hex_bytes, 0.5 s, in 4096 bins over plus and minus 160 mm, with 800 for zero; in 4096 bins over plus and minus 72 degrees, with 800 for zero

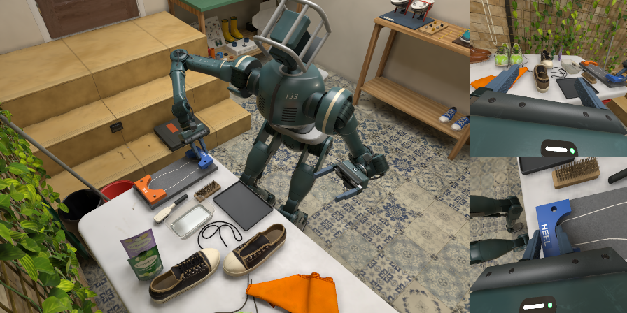R -154 959 992, 39 80 -45, -75 -1 -67, 30. L 302 820 687, -91 7 -41, -40 10 91, 110. Base. Camera 1759, -1 70 71, 100 1 0

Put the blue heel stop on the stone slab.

79F800882800800800FFF800800800800800800000800800800
